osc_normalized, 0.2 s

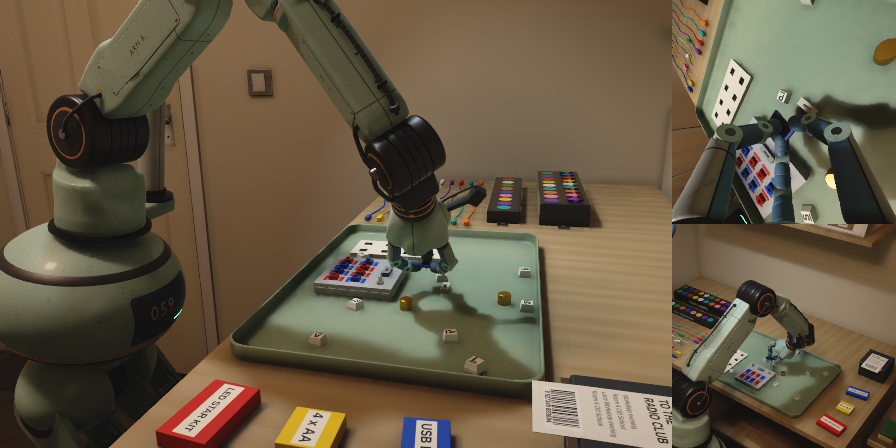R 498 62 53, -1 65 -76, 2 -76 -65, 12, tips 0 -12 144, 14 6 146, -14 5 146. Base. Camera 644 -768 352, -32 91 -27, 95 32 -4

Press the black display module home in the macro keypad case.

[-0.210, -0.006, 0.031, 0.007, 0.009, -0.012, 1.00, 0.000, 0.000, 0.000, 0.000, 0.000, 0.000, 0.000, 0.000, 0.000, 0.000, 0.000, 0.000]
